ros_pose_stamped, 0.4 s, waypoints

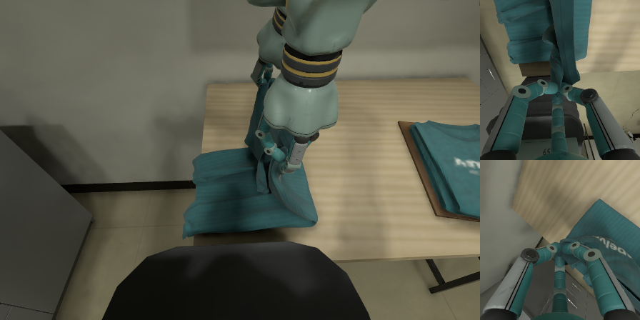R 574 -94 252, 41 9 -91, -91 -4 -42, 2, tips 0 -6 147, 6 8 147, -10 6 146. L 337 -94 251, 0 -1 -100, 44 -90 1, 1, tips 0 5 147, 10 -6 141, -5 -8 148. Base. Head -3 50. Camera 103 -6 537, 64 -3 -77, -5 -100 0
right_pose: {position: {x: 0.5743, y: -0.0941, z: 0.2518}, orientation: {x: -0.712, y: 0.667, z: -0.122, w: 0.179}}
right_gripper: {position: 0.0025}
right_thumb: {thumb_x: 0.0000, thumb_y: -0.0060, thumb_z: 0.1474}
right_index: {index_x: 0.0064, index_y: 0.0077, index_z: 0.1469}
right_middle: {middle_x: -0.0103, middle_y: 0.0055, middle_z: 0.1458}
left_pose: {position: {x: 0.3370, y: -0.0943, z: 0.2512}, orientation: {x: 0.974, y: 0.227, z: -0.003, w: 0.005}}
left_gripper: {position: 0.0013}
left_thumb: {thumb_x: 0.0000, thumb_y: 0.0048, thumb_z: 0.1473}
left_index: {index_x: 0.0099, index_y: -0.0061, index_z: 0.1415}
left_middle: {middle_x: -0.0047, middle_y: -0.0083, middle_z: 0.1476}
base: {forward: 0.0000, left: 0.0000, turn_left: 0.000}
head: {pan: -0.052, tilt: 0.873}

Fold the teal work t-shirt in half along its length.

right_pose: {position: {x: 0.5738, y: -0.0511, z: 0.2200}, orientation: {x: -0.760, y: 0.623, z: -0.131, w: 0.133}}
right_gripper: {position: 0.0461}
right_thumb: {thumb_x: 0.0000, thumb_y: 0.0279, thumb_z: 0.1209}
right_index: {index_x: -0.0304, index_y: -0.0177, index_z: 0.1081}
right_middle: {middle_x: 0.0265, middle_y: -0.0153, middle_z: 0.1106}
left_pose: {position: {x: 0.3350, y: -0.0512, z: 0.2199}, orientation: {x: 0.987, y: 0.160, z: -0.003, w: 0.019}}
left_gripper: {position: 0.0417}
left_thumb: {thumb_x: 0.0000, thumb_y: -0.0282, thumb_z: 0.1204}
left_index: {index_x: -0.0175, index_y: 0.0100, index_z: 0.1185}
left_middle: {middle_x: 0.0333, middle_y: 0.0193, middle_z: 0.1054}
base: {forward: 0.0000, left: 0.0002, turn_left: 0.000}
head: {pan: -0.050, tilt: 0.873}
